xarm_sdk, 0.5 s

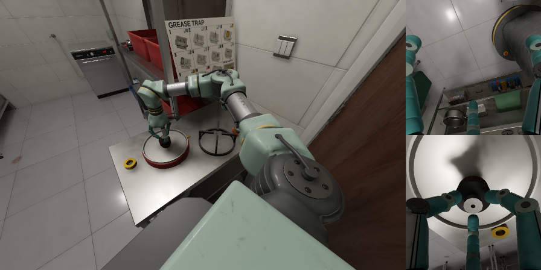R 557 -273 111, 0 0 -100, -28 96 0, 38, tips 0 -27 147, 24 13 147, -23 13 147. L 404 331 271, 0 0 -100, 0 -100 0, 142, tips 0 82 147, 71 -41 147, -71 -41 147. Base. Head -47 45. Camera 82 -59 599, 49 -52 -70, -73 -69 0
right.set_servo_cartesian([556.8, -273.1, 111.5, 180.0, 0.1, -163.9])
right.set_gripper_position(228)
right.move_thumb(0.0, -27.1, 146.7)
right.move_index(23.8, 13.2, 146.7)
right.move_middle(-23.5, 13.3, 146.7)
left.set_servo_cartesian([403.9, 330.9, 270.7, 179.9, 0.1, 0.0])
left.set_gripper_position(850)
left.move_thumb(0.0, 82.0, 146.6)
left.move_index(71.1, -41.1, 146.5)
left.move_middle(-71.1, -41.0, 146.5)
base.move(0.0, 0.0, 0.0)
head.move(-46.6, 44.6)

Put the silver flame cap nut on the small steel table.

right.set_servo_cartesian([557.3, -273.3, 111.6, 180.1, 0.0, -218.1])
right.set_gripper_position(122)
right.move_thumb(0.0, -17.5, 146.7)
right.move_index(15.8, 8.5, 146.7)
right.move_middle(-15.9, 9.1, 146.7)
left.set_servo_cartesian([403.9, 330.8, 270.7, 179.9, 0.0, 0.0])
base.move(-0.1, 0.0, 0.0)
head.move(-46.5, 44.6)
